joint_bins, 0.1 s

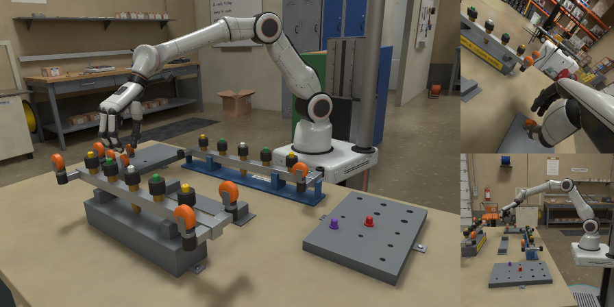R joints 22 29 78 20 51 -66, 765 -169 103, 5 2 -100, 97 22 6, 32, tips 21 40 177, 34 93 178, 9 93 178, -14 57 93, -30 56 85. Torso joints 404. Base. Camera 1085 815 402, -56 -76 -33, -79 61 -5

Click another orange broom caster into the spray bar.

128 129 127 128 128 128 61 128 128 128 128 128 128 128 128 128 128 128 128 128 128 128 128 128 128 128
